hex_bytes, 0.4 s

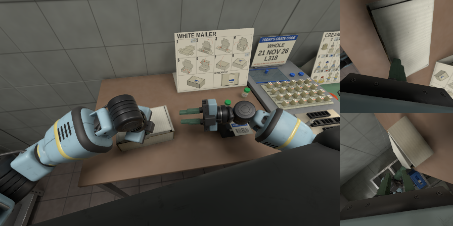R 51 434 320, -98 21 7, 16 90 -40, 30. L -87 467 279, 10 94 33, 24 -34 91, 0. Base. Head -15 52. Camera 1369, 0 79 62, 100 0 0

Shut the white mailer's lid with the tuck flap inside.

7FC8008007FE7FE80DBAA7FB7B88B6800800800FFF800800800800800
